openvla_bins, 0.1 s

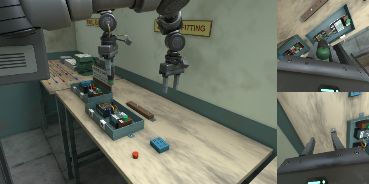R 144 -14 840, -2 93 37, -81 20 -56, 54. L -127 -94 841, -1 93 37, -20 36 -91, 34. Camera 1272, 2 -93 -36

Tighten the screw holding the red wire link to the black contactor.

128 128 128 128 128 128 126 128 131 128 128 131 130 1
